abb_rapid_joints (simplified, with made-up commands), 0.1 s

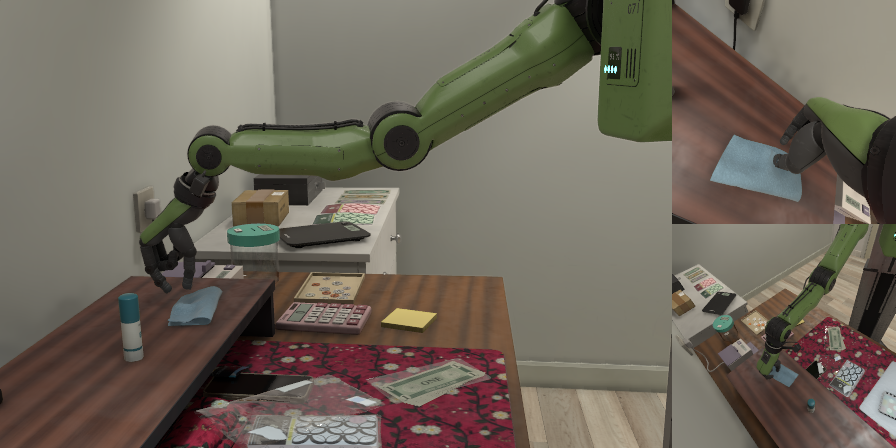R joints 53 11 39 -66 11, 705 -297 898, -17 3 -99, 93 -32 -17, 9, tips 15 30 124, 15 64 125, 7 43 74, -10 41 66. Torso joints 755. Camera 654 878 1258, -17 -96 -23, -98 18 -3
MoveAbsJ [53.2,11.2,39.4,-66.3,11.1], v10, fine, tool0;
g_MoveTo 8.6;
Set_thumb [14.6,30.0,124.1];
Set_index [15.3,63.6,125.3];
Set_middle [6.6,43.4,74.1];
Set_ring [-10.1,40.5,65.7];
Set_torso [755.4];

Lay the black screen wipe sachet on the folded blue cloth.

MoveAbsJ [52.1,11.4,43.2,-67.7,11.3], v200, fine, tool0;
g_MoveTo 8.4;
Set_thumb [14.6,30.1,124.1];
Set_index [15.3,63.3,125.3];
Set_middle [6.6,43.5,74.3];
Set_ring [-10.1,40.3,65.5];
